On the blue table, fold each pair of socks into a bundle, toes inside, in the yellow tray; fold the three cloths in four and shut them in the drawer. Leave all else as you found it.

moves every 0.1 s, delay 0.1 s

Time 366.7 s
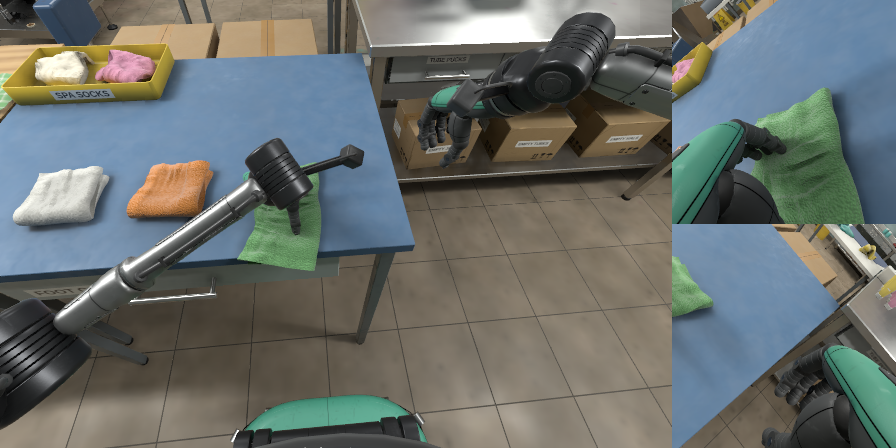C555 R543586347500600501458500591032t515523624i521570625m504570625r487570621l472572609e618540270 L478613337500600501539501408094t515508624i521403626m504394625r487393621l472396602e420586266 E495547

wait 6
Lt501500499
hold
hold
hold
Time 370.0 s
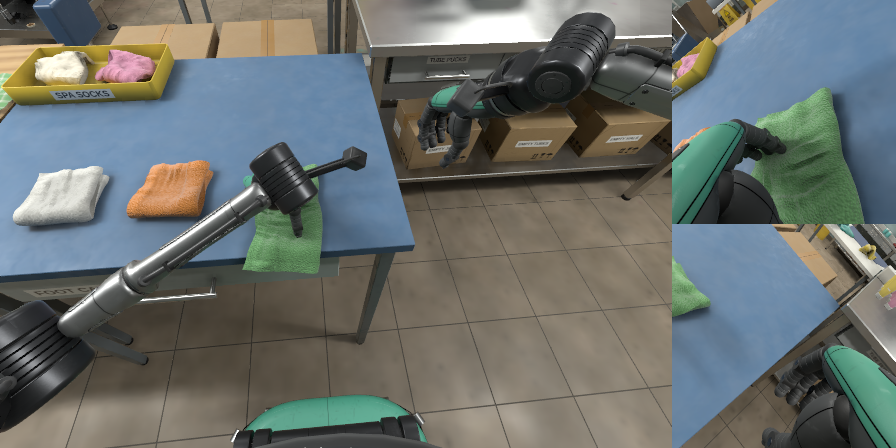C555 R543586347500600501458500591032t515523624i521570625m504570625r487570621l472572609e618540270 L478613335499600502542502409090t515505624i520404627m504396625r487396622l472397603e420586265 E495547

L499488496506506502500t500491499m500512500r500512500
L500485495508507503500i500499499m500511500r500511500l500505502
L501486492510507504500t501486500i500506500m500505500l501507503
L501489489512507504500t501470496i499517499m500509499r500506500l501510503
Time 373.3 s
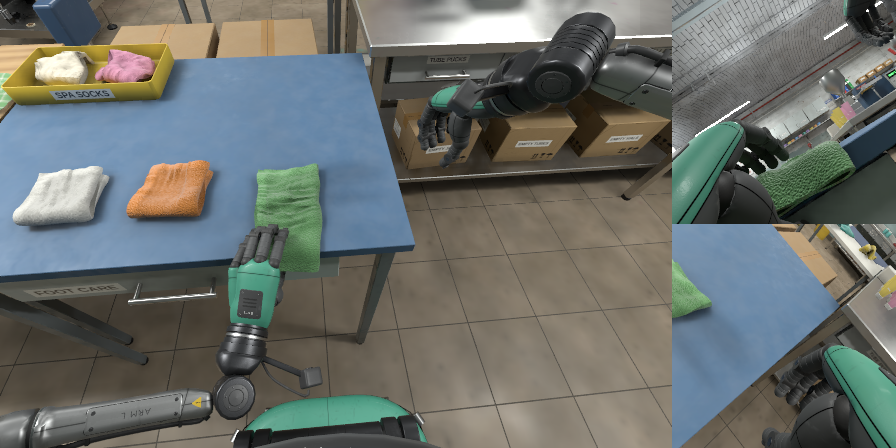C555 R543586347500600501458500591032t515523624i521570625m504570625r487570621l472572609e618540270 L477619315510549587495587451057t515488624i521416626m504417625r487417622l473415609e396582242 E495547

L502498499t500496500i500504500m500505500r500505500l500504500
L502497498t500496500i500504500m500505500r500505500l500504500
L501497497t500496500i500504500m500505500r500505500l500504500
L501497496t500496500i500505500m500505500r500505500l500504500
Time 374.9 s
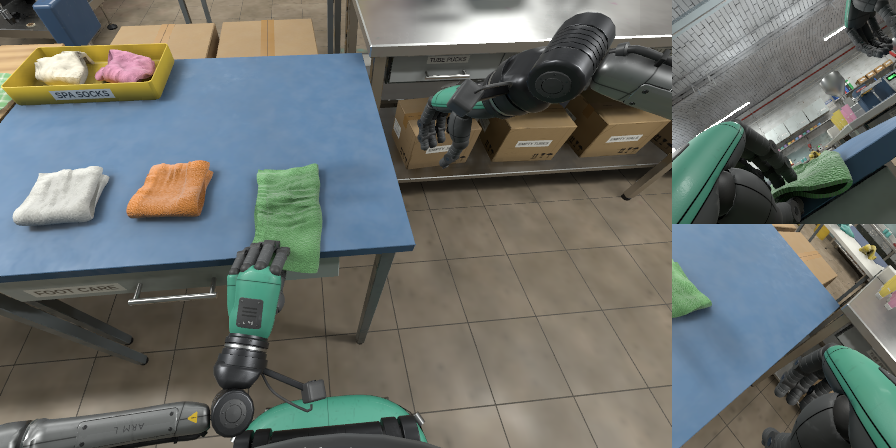C555 R543586347500600501458500591032t515523624i521570625m504570625r487570621l472572609e618540270 L478615311510549587495587451011t515469624i521444625m504442625r487442622l472438609e395582240 E495547

L500499498t500495500i500505500m500505500r500505500l500506500
L500499498t500495500i500507499m500505500r500505500l500506500
Lt500494500i500507499m500506500r500505500l500506500
Lt500493499i500507498m500506499r500506500l501506500
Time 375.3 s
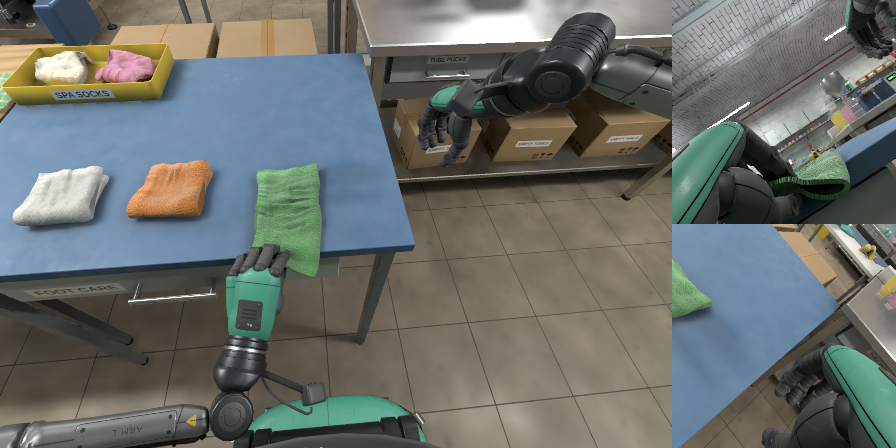C555 R543586347500600501458500591032t515523624i521570625m504570625r487570621l472572609e618540270 L478615310510549587495587451005t515467625i521447626m504447626r487448622l472446610e395581240 E495547

Lt500496499m500507499l501506500
Lt501480494i499511496m500506497
Lt503466485i498518492m501509494
Lt505456477i497524488m501512492
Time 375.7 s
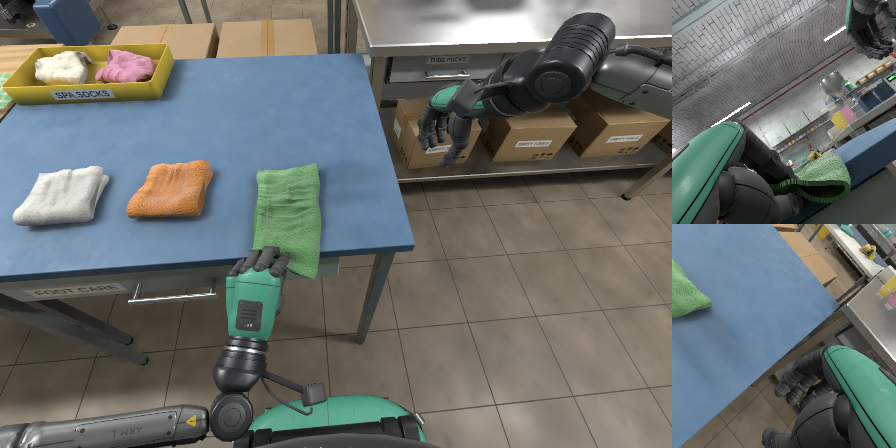C555 R543586347500600501458500591032t515523624i521570625m504570625r487570621l472572609e618540270 L478615310510549587495587452002t515466625i521449626m504449626r487452622l473451610e394581240 E495547

hold
hold
hold
L499496501499500500500
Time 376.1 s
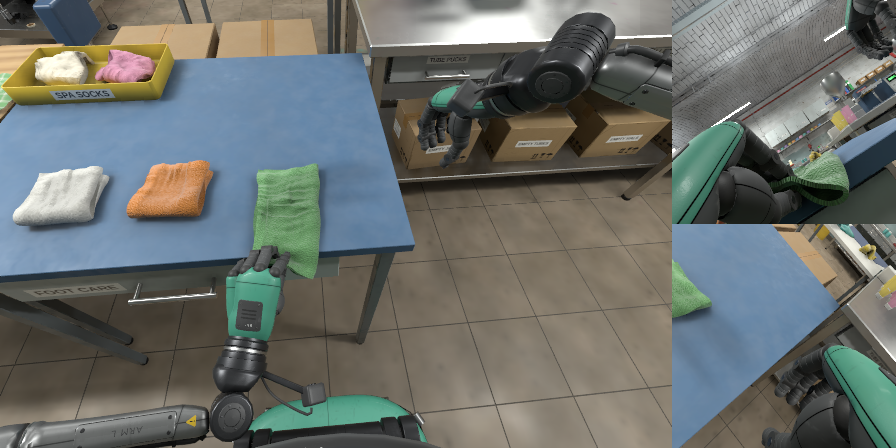C555 R543586347500600501458500591032t515523624i521570625m504570625r487570621l472572609e618540270 L478615310510549587495587452001t515464625i521449626m502449626r487452622l473452610e394581240 E495547

L499491502497499501500
L500486504494498501500
L501482506491498501500m503511494e495493505
L500479508489498501500e495491508
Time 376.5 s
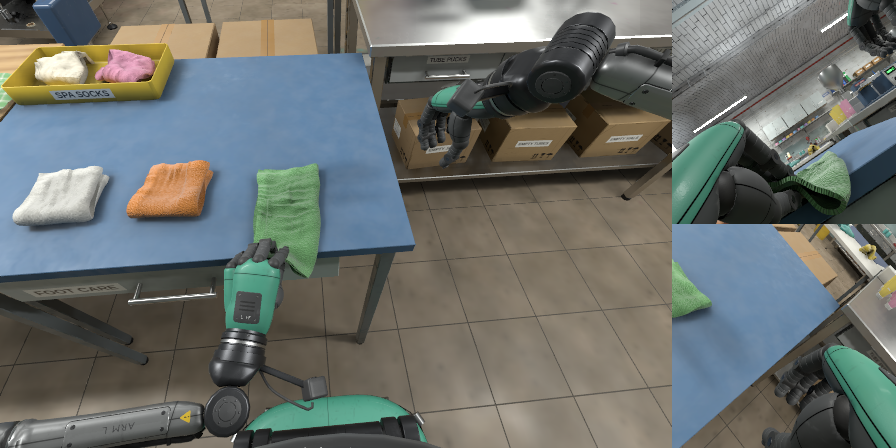C555 R543586347500600501458500591032t515523624i521570625m504570625r487570621l472572609e618540270 L478610311508556583495583444000t515464625i521449626m503450625r487452622l473452610e393579240 E495547

L500479510488498501500
L500481511487498501500
L500483512487498501500
L499484513487499501500
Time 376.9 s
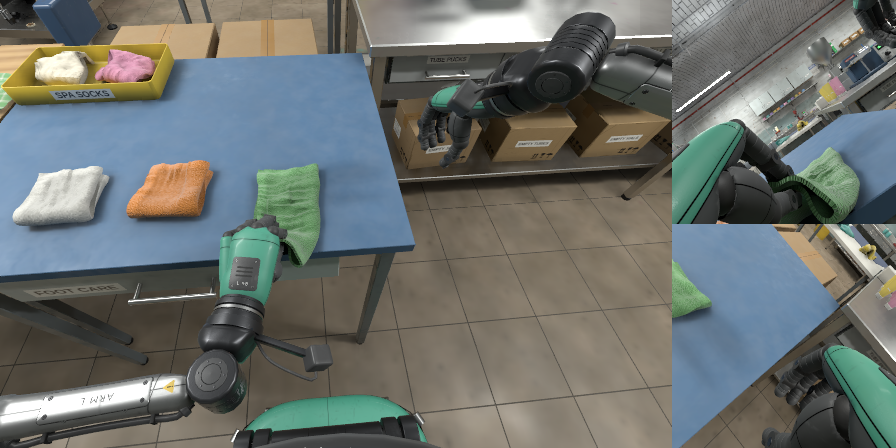C555 R543586347500600501458500591032t515523624i521570625m504570625r487570621l472572609e618540270 L478602316504570571496571430000t516465625i521449626m507450625r487453622l473452610e392577244 E495547

L500486514487499501500
L500487514487499501500
L500489514486499501500
L499490514486499501500
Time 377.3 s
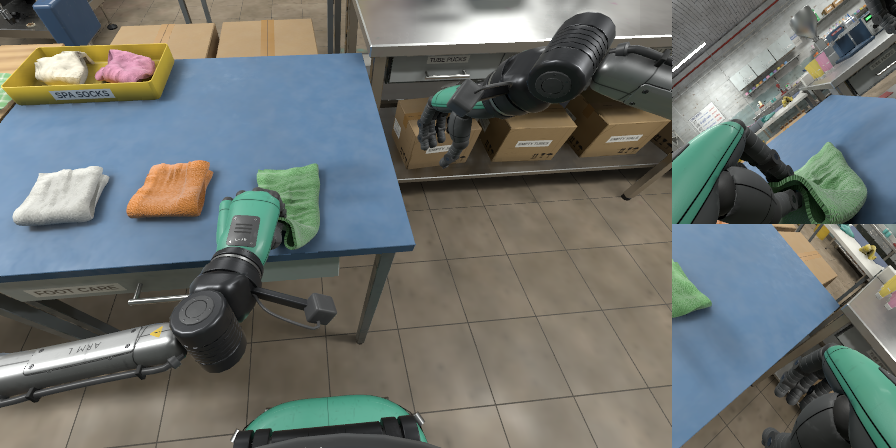C555 R543586347500600501458500591032t515523624i521570625m504570625r487570621l472572609e618540270 L478597321502583556496556417000t516465625i521449626m507450625r487453622l473452610e393574251 E495547

L499491515487499500500e505492520
L500492515487499500500e506492521
L500492515486499501500e508493520
L500492515486499501500
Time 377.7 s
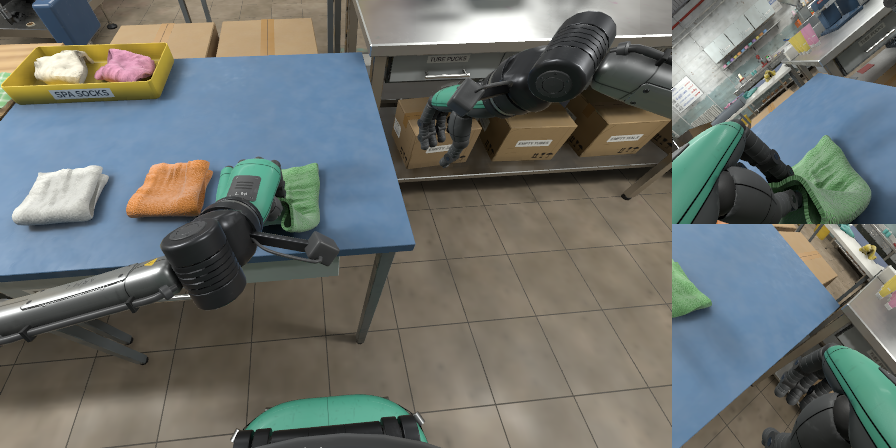C555 R543586347500600501458500591032t515523624i521570625m504570625r487570621l472572609e618540269 L478594328501593536497536407000t516465625i521449626m507450625r487453622l473452610e395571259 E495547

L499493515487498501500
R500500499 L499495516487498500500
L499496516487499500500
L499499516487499500500
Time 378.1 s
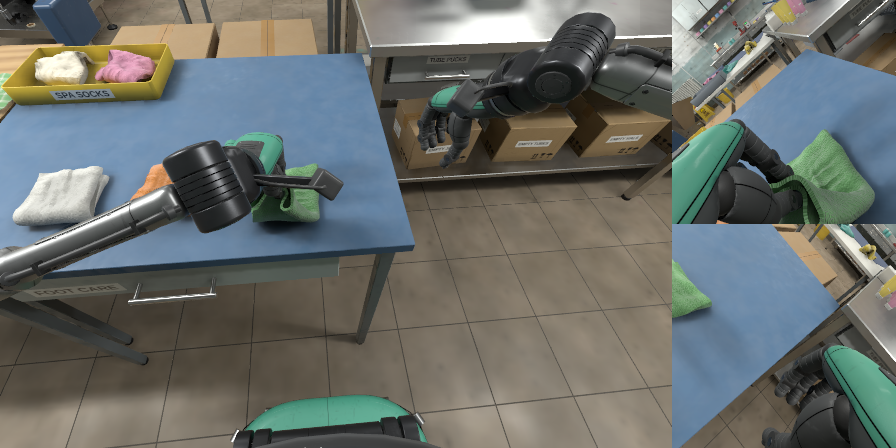C555 R543586347500600501458500591032t515523624i521570625m504570625r487570621l472572609e618540269 L477592333500598519499519402000t516465625i521450626m507450625r487453622l473452610e400569266 E495547

L499500516487499500500
L499502516486499500500
L500504517486500501500
L500505517487500501500
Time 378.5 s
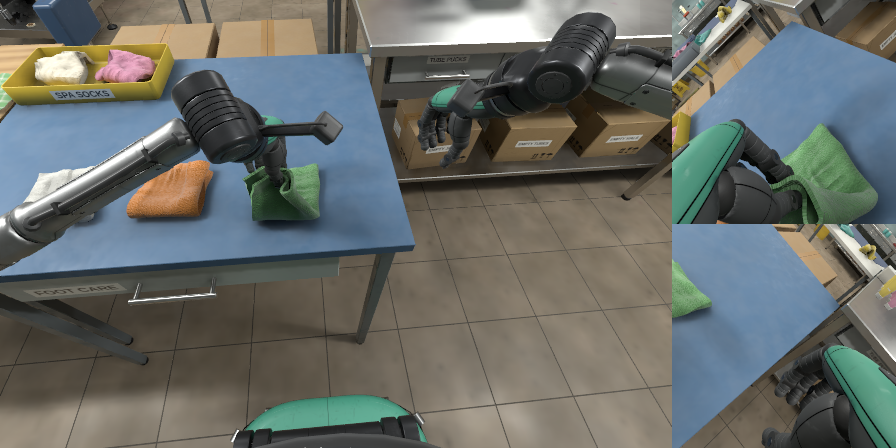C555 R543586347500600501458500591032t515523624i521570625m504570625r487570621l472572609e618540269 L477594340500600496499496400000t516465625i521450626m507450625r487453622l473452610e406568273 E495547

L499506517487499500500
L498507517487499500500
L499508517487499500500
L499510516487499500500
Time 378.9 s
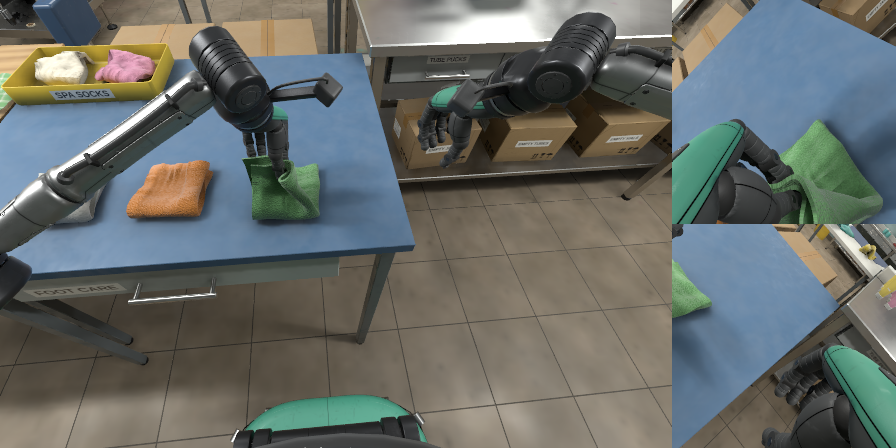C555 R543586347500600501458500591032t515523624i521570625m504570625r487570621l472572609e618540269 L477597347500597476501476403000t516465625i521450626m507450625r487453622l473452610e413566279 E495547

L499512517487499500500
L499514517488499500500
L499516517488499500500
L499516514489500500500
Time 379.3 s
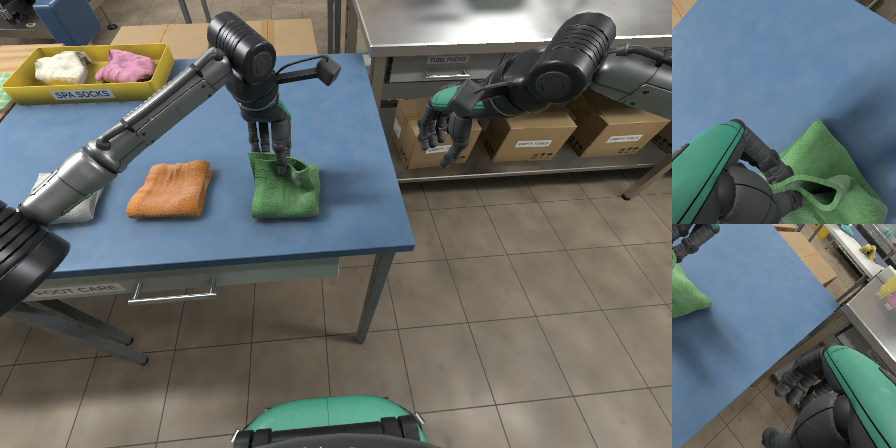C555 R543586347500600501458500591032t515523624i521570625m504570625r487570621l472572609e618540269 L476603353501591458502458409000t516465625i521450626m506450625r487453622l473452610e422563285 E495547

L500514511491500500500
L500511508494499500500
L500507506496499500500
L499503503
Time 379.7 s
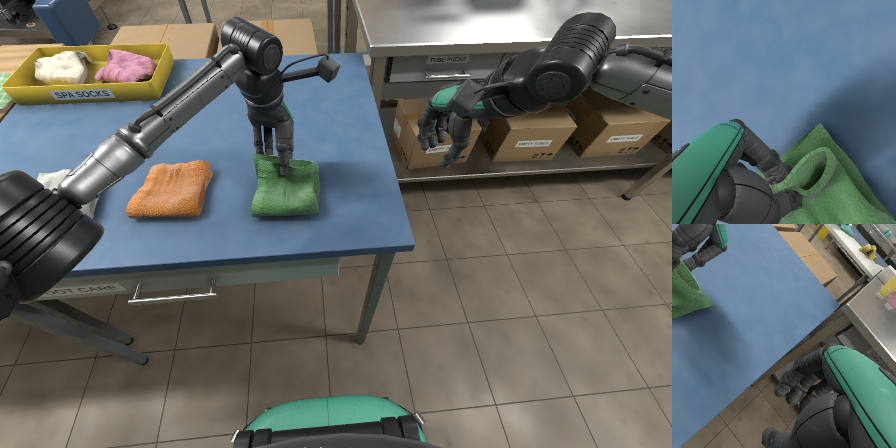C555 R543586347500600501458500591032t515523624i521570625m504570625r487570621l472572609e618540269 L476607356501587450502450414000t516465625i521450626m506450625r487453622l473452610e429561288 E495547

hold
hold
hold
hold
L500500502502500500500t504462481i498519490m498508495r500498500l499497500
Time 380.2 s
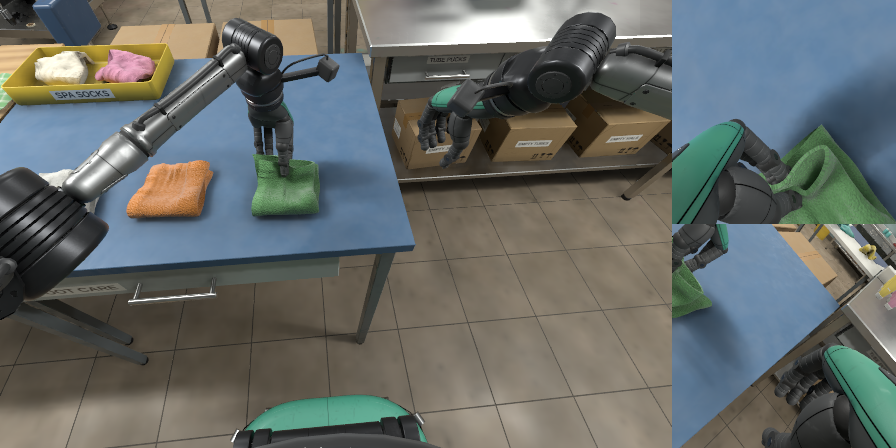C555 R543586347500600501458500591032t515523624i521570625m504570625r487570621l472572609e618540269 L476607356501587450502450413000t516465625i521450626m506450625r487453622l473452610e429561288 E495547

L500499504504500500500t501482492i499503497m498497498r499489501l498492501
L500498507507500500500t499506499i500485500m498481501r499477502l498480501
L500497509510500500500t499516500i500480500m500479501r499475501l500479500e491499498
L501496509512500500500t500519500i500480499m500483500r501485499
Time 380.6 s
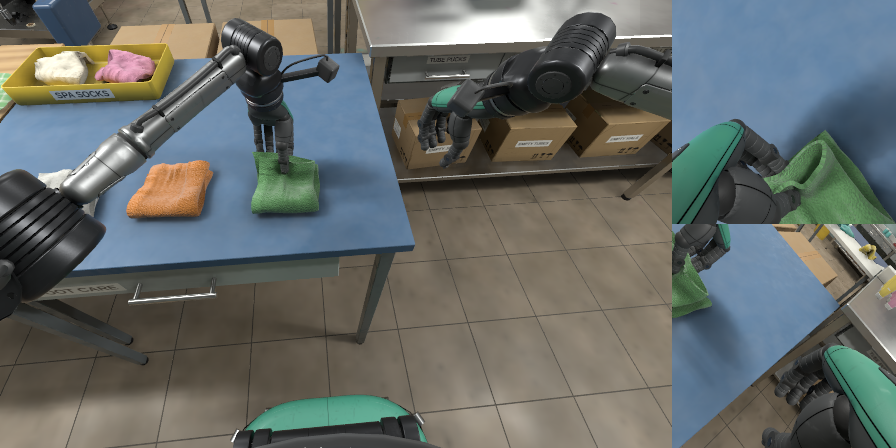C555 R543586347500600500458500591032t515523624i521570625m504570625r487570621l472572609e618540269 L476607359501590457502457410010t515465624i521441625m504438625r486436624l470437611e427562287 E495547

L500496510513500500500t500511501i500489500m500493500r501496498
L500496510513500500500t500503500i500497500l501496499
L500494510513500500500i500501500
L500491508513500500500
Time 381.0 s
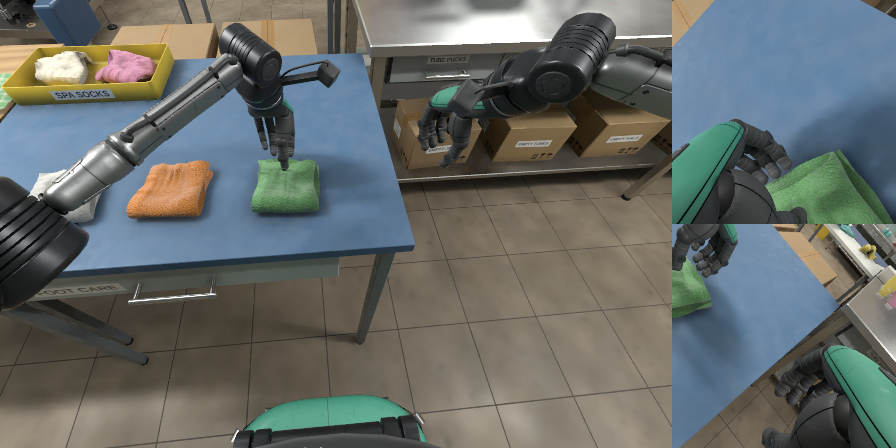C555 R543586347500600500458500591032t515523624i521570625m504570625r487570621l472572609e618540269 L476606364501597475502475403038t515480624i521426625m504427625r487427622l472426609e423563285 E495547

L499488505513500500500
L498484501511500500500
L498481498509500500500
L497480496507500500500
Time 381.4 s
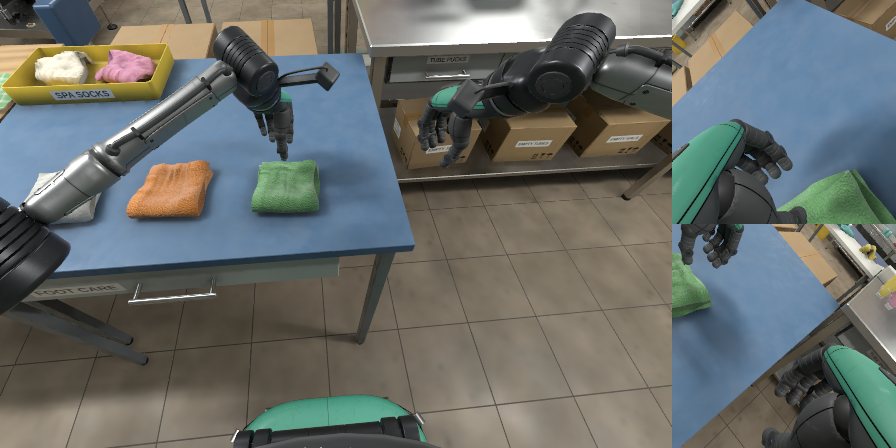C555 R543586347500600500458500591032t515523624i521570625m504570625r487570621l472572609e618540269 L476600366501600492502492400037t515479624i521427625m504427625r487427622l472425609e418564283 E495547

L495481495506500501500
L493483493505501500500
L491485491504503500500
L489488489503504500500
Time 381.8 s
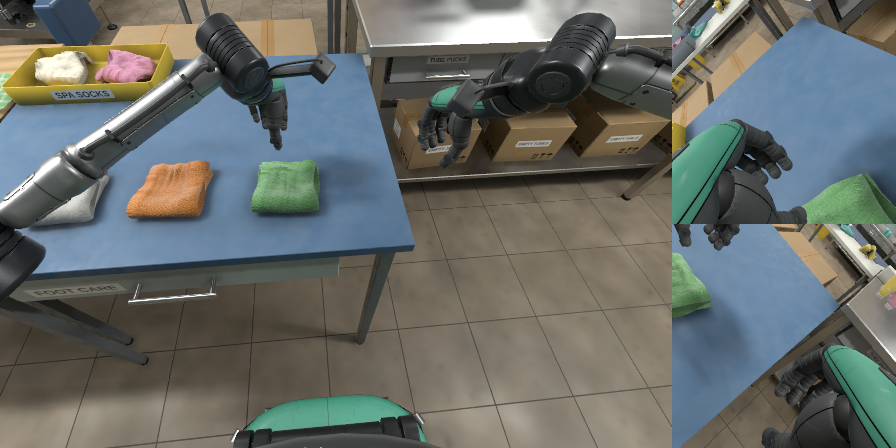C555 R543586347500600500458500591032t515523624i521570625m504570625r487570621l472572609e618540269 L473592364500600501501501400037t515479624i521427625m504427625r487427622l472425609e412563280 E495547

L488490488503505500500
L489493488502505500500
L490495490501504500500
L493496493500503500500
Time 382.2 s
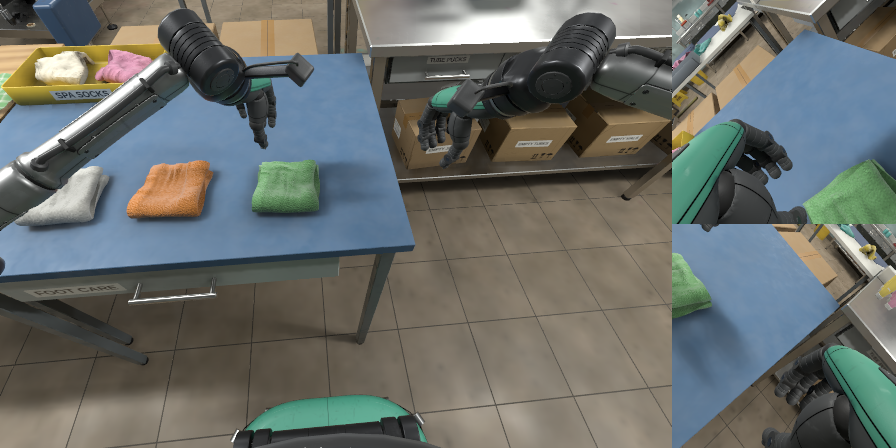C555 R543586347500600500458500591032t515523624i521570625m504570625r487570621l472572609e618540270 L468588359500600506494506400037t515479624i521427625m504427625r487427622l472425609e405563276 E495547

L495498495
hold
hold
hold
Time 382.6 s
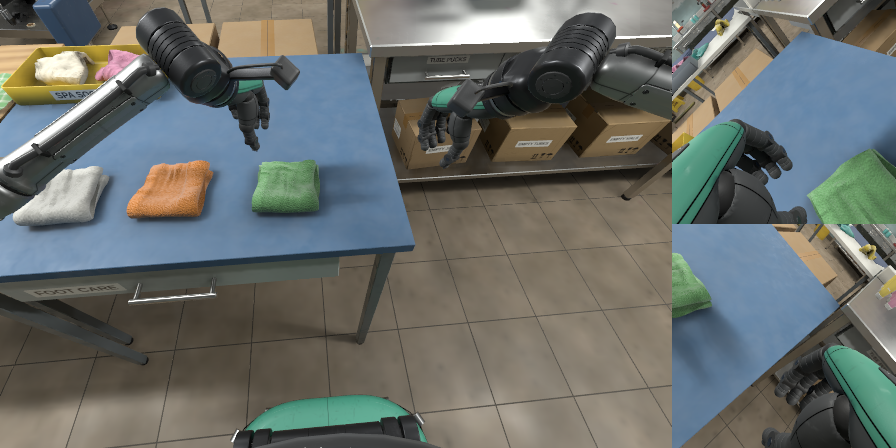C555 R543586347500600500458500591032t515523624i521570625m504570625r487570621l472572609e618540269 L467588358500600505492505400037t515479624i521427625m504427625r487427622l472425609e404563275 E495547

B499501500
B497505500
B493511500
B489517500
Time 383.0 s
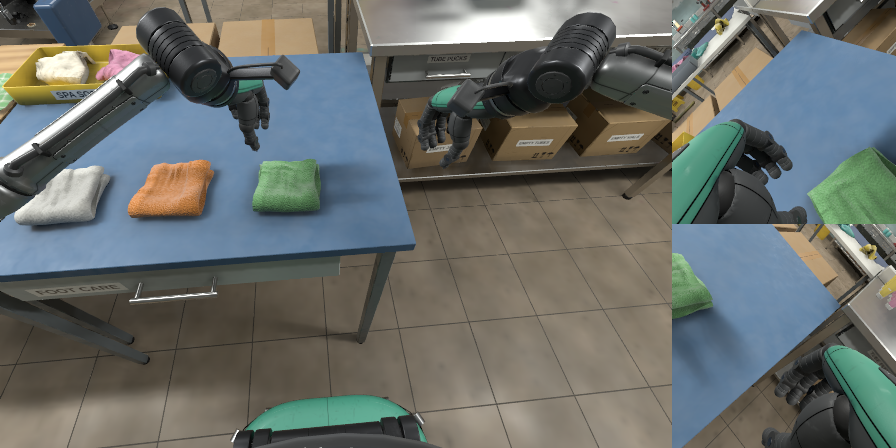C556 R543587347500600500458500591032t515523624i521570625m504570625r487570621l472572609e618540269 L467588357500600505492505400037t515479624i521427625m504427625r487427622l472425609e404562275 E495547

R498498498500500500500 B486522500
B483528500
B480532500
B477536500
